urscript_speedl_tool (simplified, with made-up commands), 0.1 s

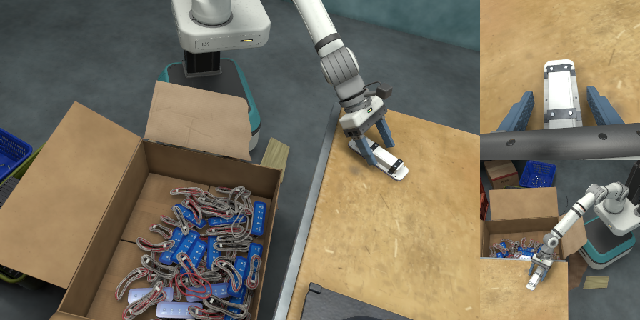R 385 671 550, 54 64 -54, -71 0 -71, 70. Camera 1498, 6 80 60, 100 -7 0

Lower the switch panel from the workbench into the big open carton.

speedl(in_tool([0.000, 0.000, 0.000, 0.00, 0.00, 0.00]), a=5)
rq_move(104)
